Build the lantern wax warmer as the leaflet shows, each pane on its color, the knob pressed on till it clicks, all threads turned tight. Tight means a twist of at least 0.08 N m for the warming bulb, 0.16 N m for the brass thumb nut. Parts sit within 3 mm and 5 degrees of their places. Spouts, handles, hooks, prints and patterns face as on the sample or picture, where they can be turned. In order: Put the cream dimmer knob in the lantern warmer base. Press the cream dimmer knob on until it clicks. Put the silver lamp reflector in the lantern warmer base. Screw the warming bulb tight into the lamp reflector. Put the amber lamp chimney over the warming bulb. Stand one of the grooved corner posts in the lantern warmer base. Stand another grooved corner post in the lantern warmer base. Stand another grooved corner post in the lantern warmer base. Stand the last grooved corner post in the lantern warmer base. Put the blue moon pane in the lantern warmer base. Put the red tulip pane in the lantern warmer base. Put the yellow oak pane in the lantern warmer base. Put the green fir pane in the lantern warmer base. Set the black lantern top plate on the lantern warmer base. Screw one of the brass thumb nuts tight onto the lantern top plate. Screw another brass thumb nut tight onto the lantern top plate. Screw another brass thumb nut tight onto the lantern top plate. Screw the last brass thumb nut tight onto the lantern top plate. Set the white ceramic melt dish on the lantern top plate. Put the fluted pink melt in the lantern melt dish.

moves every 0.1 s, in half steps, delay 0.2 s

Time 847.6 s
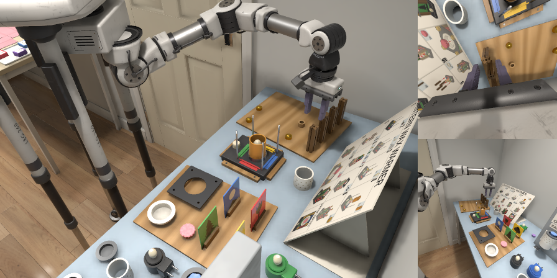C541 R568651438499600500430500571036e512600508

hold
R500502500
hold
hold
hold
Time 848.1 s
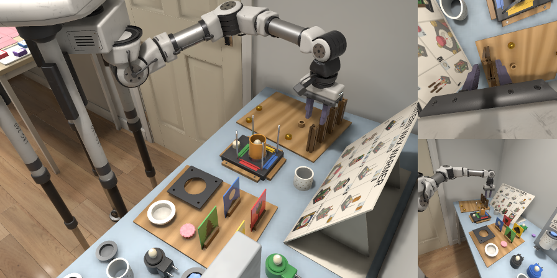C541 R569655438500600500428500570036e512601508

R500508500
R500520500
R502532499
R502540499
R499542498
R499542498
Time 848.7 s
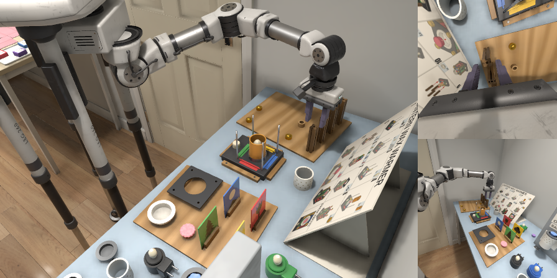C541 R569659438500600500428500570036e512603508

R500532500
R500524500
R500512500
hold
hold
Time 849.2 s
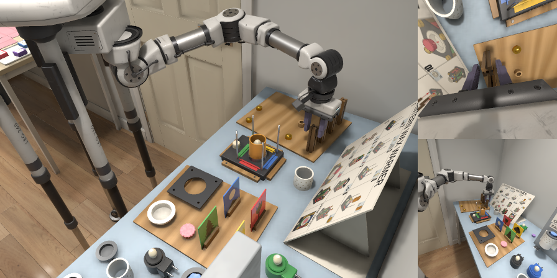C541 R569668438500600501428500570036e513607508

R500500500500500500464
hold
hold
hold
hold
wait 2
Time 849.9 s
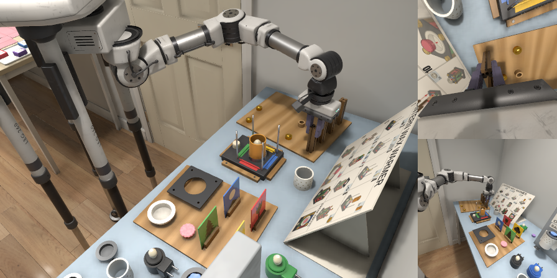C541 R569669438500600500428500570020e513608508

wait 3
R500484500
R499466498
R492436499
R479418499
R459406496500498500500
R442408494500496500500
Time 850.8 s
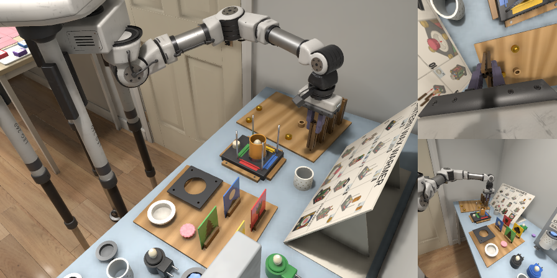C541 R569664437500600500428500570020e512604508

R433412491500496500500
R430416493498496501500
R421424492498496501500
R413434491501496502500
R403450488501496502500
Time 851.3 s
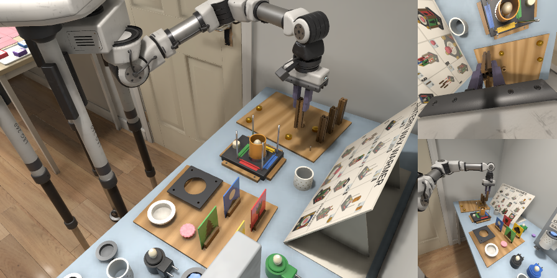C541 R555639435501600500427501568020e507592512

R398464487501494502500
R392476487498494501500
R390482488498494501500e488492514
R398486487e500510507
R412492489501496502500e502506503
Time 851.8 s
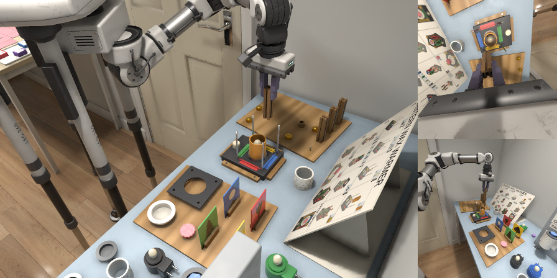C541 R533627432501600500424500565020e501583517

R438508492501496502500
R464524495
R483534498
R494530499
R500518500
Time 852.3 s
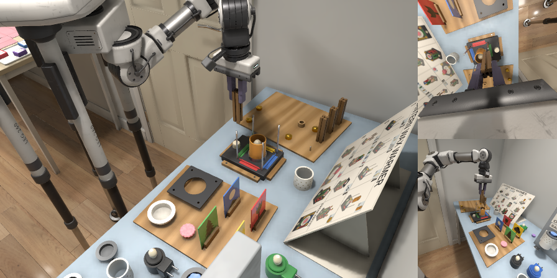C541 R511627429501600500422500562020e500583518

R500506500
hold
hold
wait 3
R502508499
R502518499
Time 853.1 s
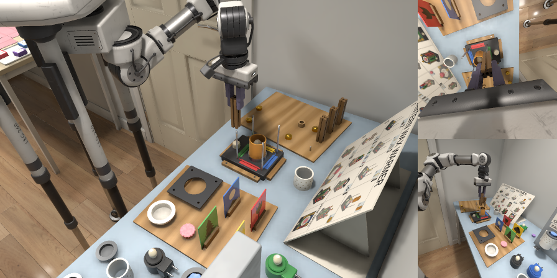C541 R510631429500600500422500562020e501585519

R502522499
R500520500
R499516498
R500514500
R500508500
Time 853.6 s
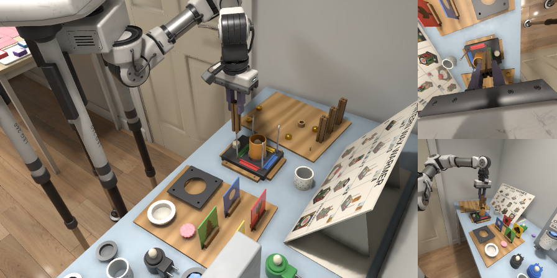C541 R510635429500600500422500562020e502587519

hold
hold
R500512500
R500528500
R500546500
R500556500
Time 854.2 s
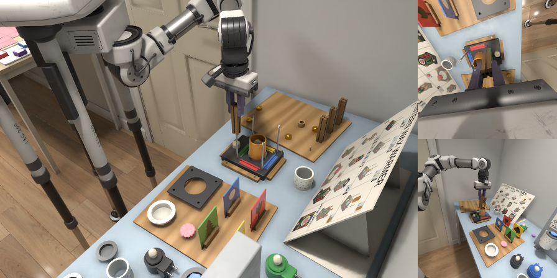C541 R510638429500600500422500562020e502588519

R500562500
R499564498
R500564500
R500560500
R500550500
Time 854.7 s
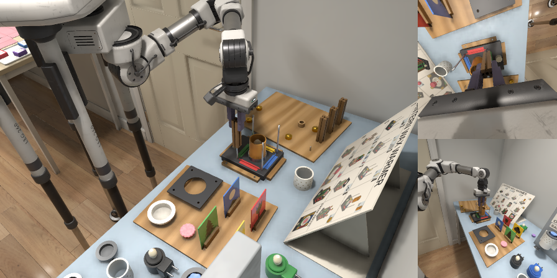C541 R510652429500600500422500562020e504594519

R500536500
R500524500
R500516500
hold
hold
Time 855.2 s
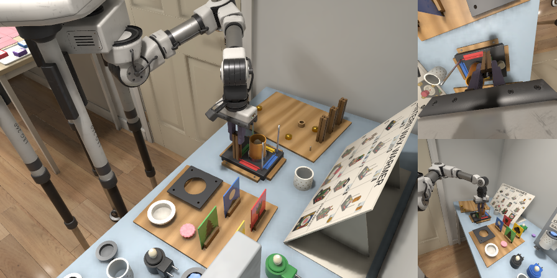C541 R510663429500600500422500562020e506599519

hold
R500500500500500500511
hold
hold
hold
hold
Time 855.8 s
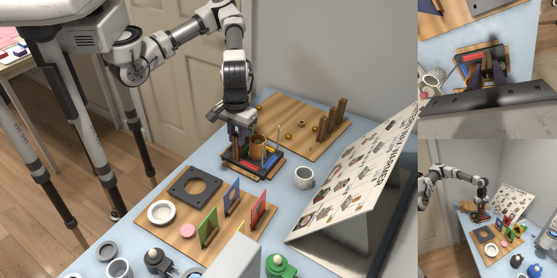C541 R510665429500600500422500562030e506599519

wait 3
R500484500
R500464500
R506440501
R516428505500502500506
R544440512
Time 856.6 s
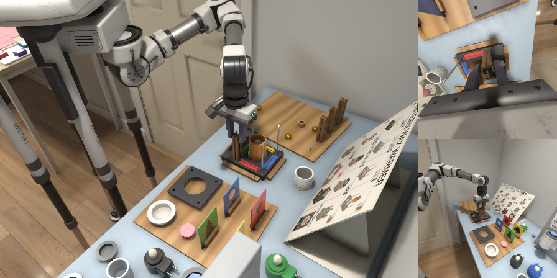C541 R510660429500600500422500562031e506598519

R570464517500502500500
R593484523500504500500
R606496527500506500500
R612500528
R612500528500504500500
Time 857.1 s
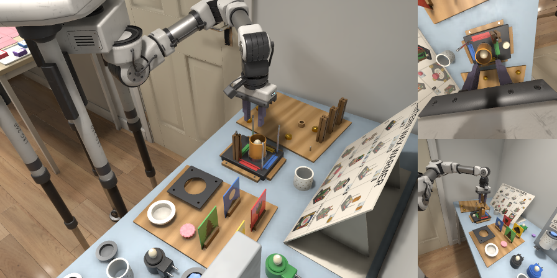C541 R526649433500600500423500564037e504594521

R612500528500504500500
R613500527500506497500
R613500527500506497500
R611500527
R608500526500504500500
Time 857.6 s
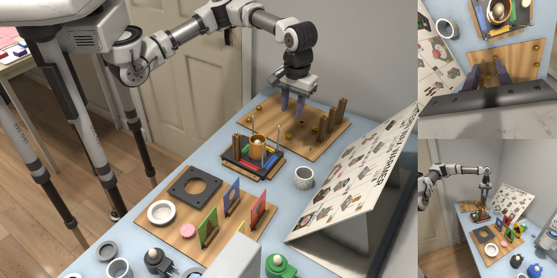C541 R552649441499600500426500567037e506599519

R599502525502504499500
R577514519500504497500
R551526511
R525532503
R510528500
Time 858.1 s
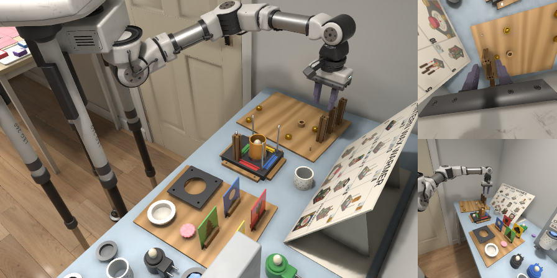C541 R578651448499600500428500570037e511602509

R502518499
hold
hold
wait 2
R498510501
R498522501
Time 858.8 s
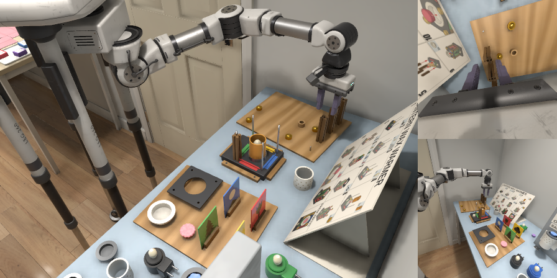C541 R580655448500600500428500570037e512604508

R498534501
R500538500
R500542500
R500540500
R498534501
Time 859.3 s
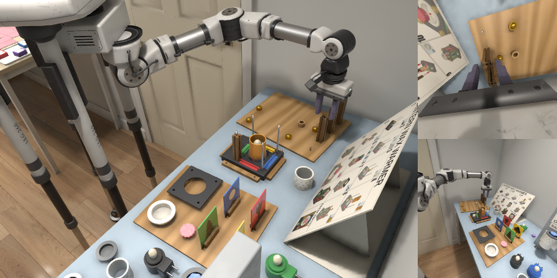C541 R580661449500600500428500570037e513607509

R500524500
R500512500
hold
hold
R500500500500500500464
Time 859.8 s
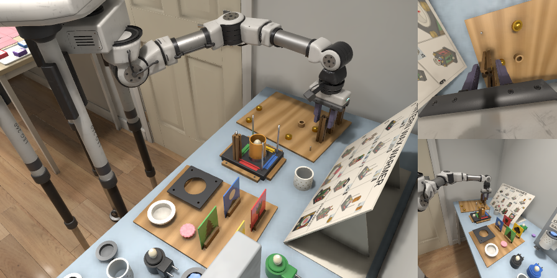C541 R580669449500600500428500570037e513611510

hold
hold
hold
hold
hold
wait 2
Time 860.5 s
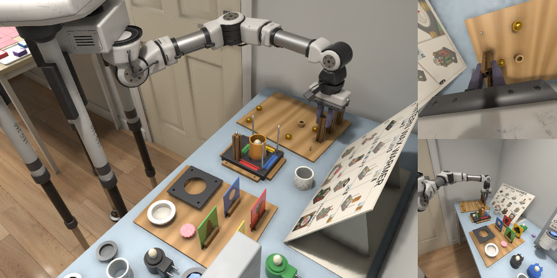C541 R580669449500600500428500570020e513611510

R500484500
R499466498
R491444494
R480430487
R458428474500498500500
R435434461500496500500
R423438455501496502500
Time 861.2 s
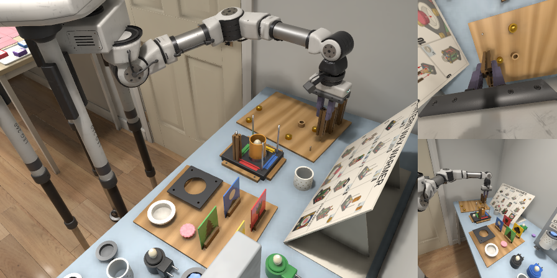C541 R579661448500600500428500570020e512606510

R422436454500496503500
R421438452500496503500
R421438452498494501500
R420438450
R420440450500496500500
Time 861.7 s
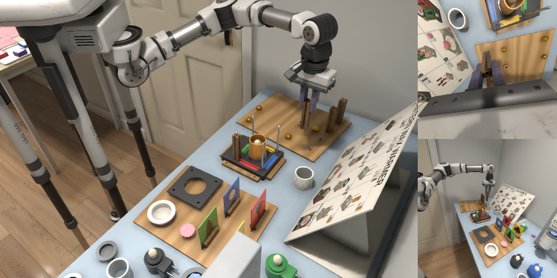C541 R560642436500600500426500567020e510596510

R416448448501496502500
R414456447500494503500
R420466450
R431476459500496500500
R451498469
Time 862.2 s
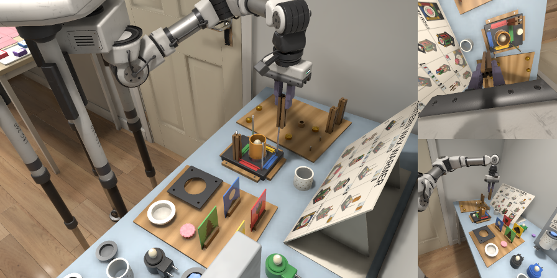C541 R539628422500600500423500564020e508586506

R471520482500498500500
R488532491
R496530498
R500516500
R500506500
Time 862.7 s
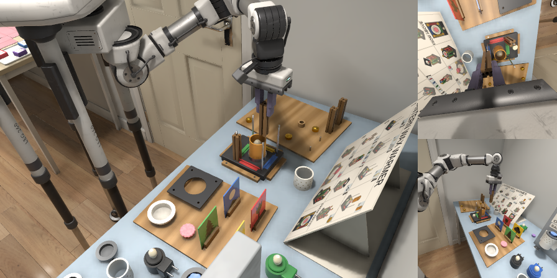C541 R528629415500600500422500562020e508585503

hold
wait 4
R498510501
R500520503
R501524502
R501522502
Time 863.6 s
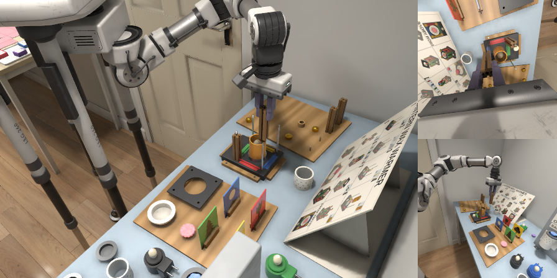C541 R528631415500600500422500562020e508586503

R500518500
R500514500
R500508500
hold
hold
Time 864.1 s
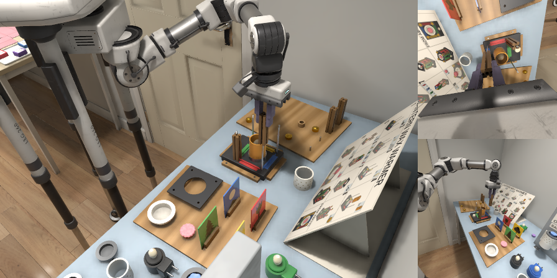C541 R528637415500600500422500562020e509588504

hold
R500512500
R500528500
R500546500
R500556500
R500562500
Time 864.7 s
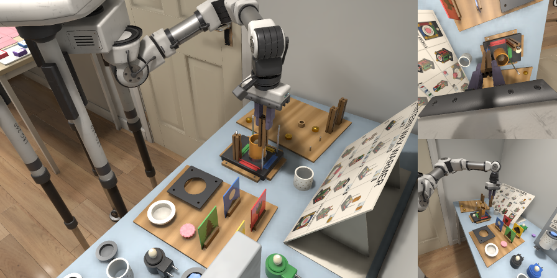C541 R528640415500600500422500562020e510589504

R500564500
R500564500
R499562498
R502550499
R500536500
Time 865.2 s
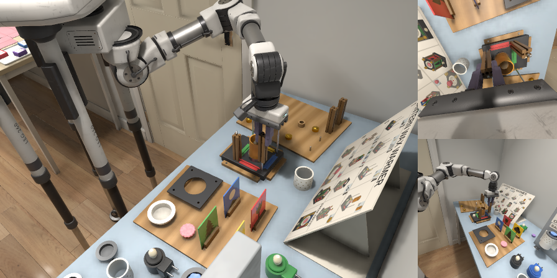C541 R528654415500600500422500562020e512596505

R500522500
R500516500
hold
hold
hold
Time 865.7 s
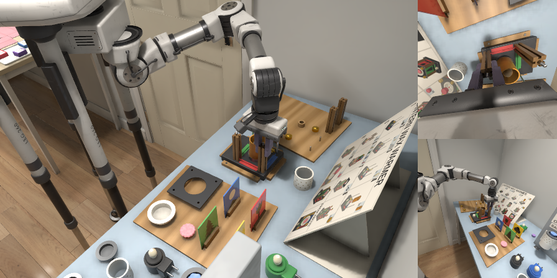C541 R528664415500600500422500562020e513601505

R500500500498500501511
hold
hold
hold
hold
hold
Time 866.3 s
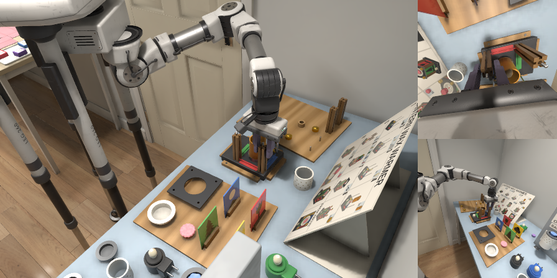C541 R528665415500600499422500562030e513601505

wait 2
R500486500
R500470500
R504444502
R510430507502500499506
R529438518
R548460534500502500500
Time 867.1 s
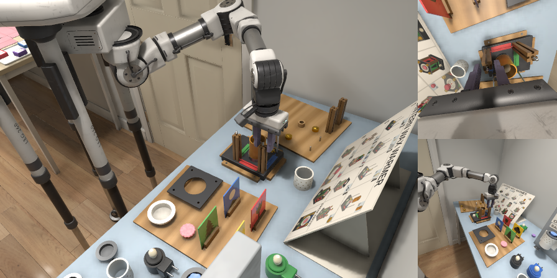C541 R529657416500600499422500562031e512598505

R571482547500504500500
R582492556500504500500
R590498559500504500500
R592500561500504500500
R592500561502504499500
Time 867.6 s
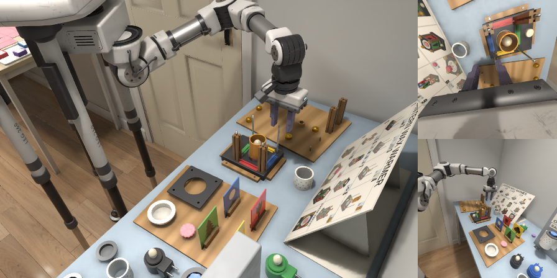C541 R544649426500600499423500564037e510596510

R589500561502504499500
R589500561502504499500
R590500559500504500500
R590500559500504500500
R589500558500504497500
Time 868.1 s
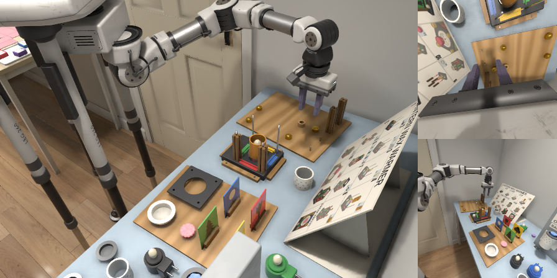C541 R567649443500600500426500567037e509599512

R582500556500504497500
R575500549502504499500
R555514536502504499500
R537528522
R517532510
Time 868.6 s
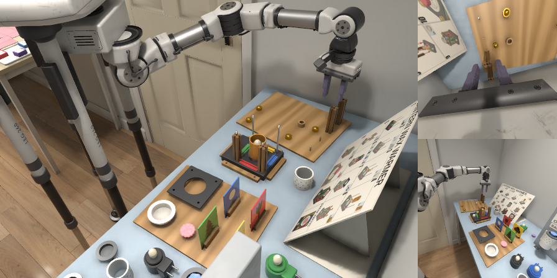C541 R587649457499600500428500570037e512601507

R507526502
R500516500
hold
hold
hold
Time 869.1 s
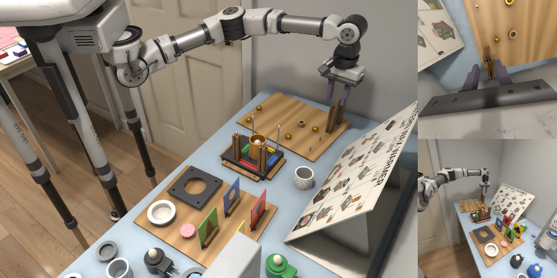C541 R590655459500600500429500570037e513605506

hold
R500510500
R500522500
R500534500
R500538500
R499542498
R499540498
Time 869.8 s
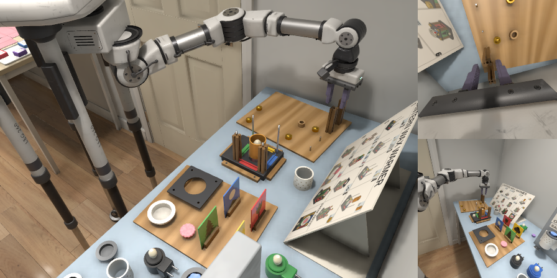C541 R590658459500600500429500570037e513607507

R499534498
R500524500
R500512500
hold
hold
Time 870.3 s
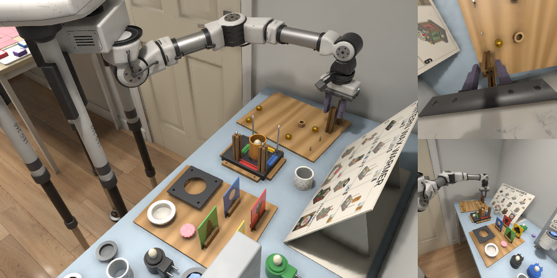C541 R590668459500600500429500570037e514611507

R500500500500500500464
hold
hold
hold
hold
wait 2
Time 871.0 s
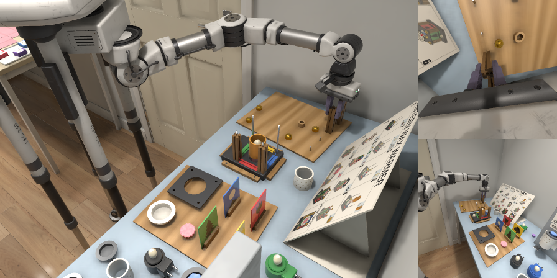C541 R590669459500600500429500570020e514611508

hold
R500486500
R500470500
R494448499
R480438497
R455438494500498500500
R432446489498496501500
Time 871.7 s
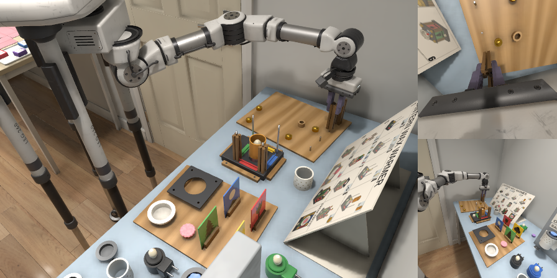C541 R590663459500600500429500570020e513609507

R413450488
R406452486498496501500
R404452485501496502500
R404452485500494503500
R405452484
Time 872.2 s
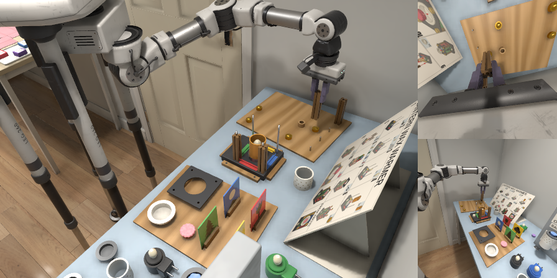C541 R573649456501600500427501568020e507600518

R405452484498496501500
R405452484501496502500
R404452485501494502500
R405452484
R408454485498496501500
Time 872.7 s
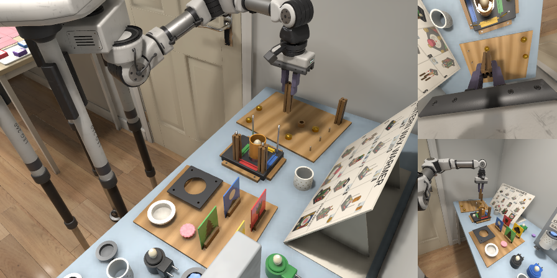C541 R551638452501600499425501566020e499591526

R419460486498496501500
R433470491500496503500
R454494492
R474518495
R490530497
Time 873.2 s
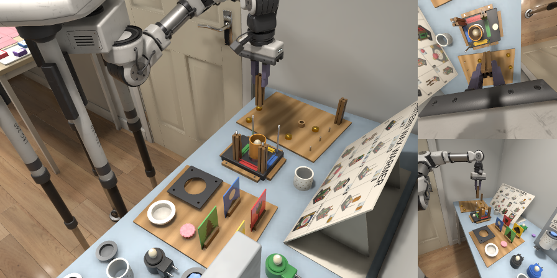C541 R528626448500600500422501563020e493584530

R497528500
R500516500
hold
R500500500
hold
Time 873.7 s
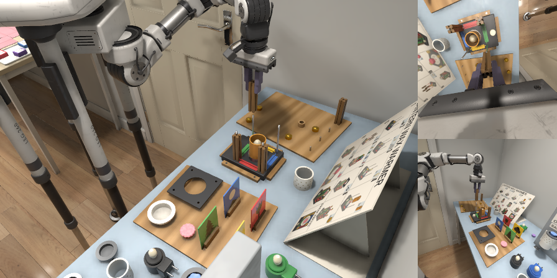C541 R524631447499600499422500562020e493586531

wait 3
R501508502
R503518500500498500500
R503522500
R500520500
R500516500
R500514500
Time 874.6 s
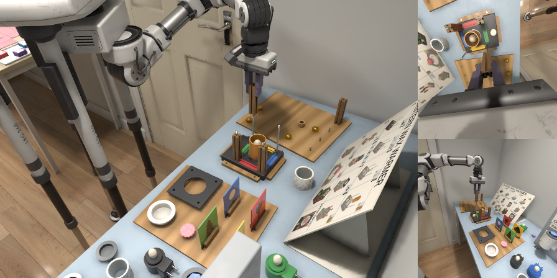C541 R524634447500600499421500562020e493587531

hold
hold
hold
R500512500
R500528500
